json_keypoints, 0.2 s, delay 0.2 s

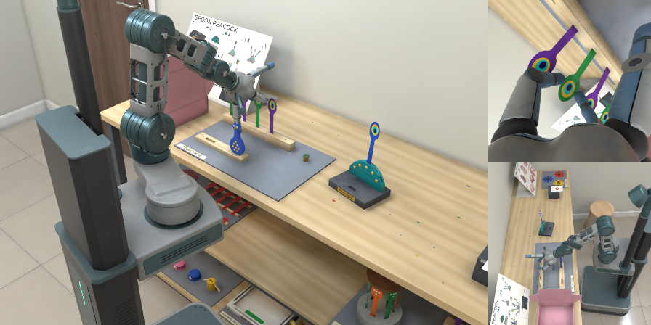R 544 259 146, 73 13 -67, -18 98 0, 33, tips 0 -26 157, 123 0 139, 0 26 157, -123 0 139. Base. Camera -448 -992 973, 50 66 -56, 80 -60 -1
{"arm": {"points": [455.8, 242.6, 225.5, 548.7, 232.6, 145.6, 539.2, 284.7, 145.6], "thumb": [0.0, -25.7, 157.2], "index": [123.0, 0.0, 138.9], "middle": [0.0, 26.2, 157.1], "ring": [-123.1, 0.0, 138.9]}, "base": [0.0, 0.0, 0.000]}

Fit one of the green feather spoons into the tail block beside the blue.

{"arm": {"points": [455.9, 242.6, 225.4, 547.3, 240.3, 145.6, 540.6, 276.9, 145.6], "thumb": [0.0, -23.6, 155.7], "index": [118.1, 0.0, 143.1], "middle": [0.0, 19.1, 153.9], "ring": [-117.1, 0.0, 144.6]}}
